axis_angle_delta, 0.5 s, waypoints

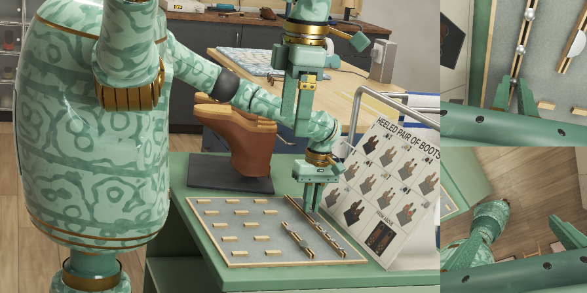R 319 -352 432, 0 0 -100, 0 -100 0, 110. L 527 272 51, -1 0 -100, -98 -19 1, 13. Base. Camera 84 -1454 702, 11 95 -28, 99 -8 10

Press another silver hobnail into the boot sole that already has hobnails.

right position: 0.0 0.0 0.0
left position: -4.3 4.6 13.7; rotation: -0.02 0.15 -0.99 3.3; gripper: 0.0
base: 0.0 0.0 0.0
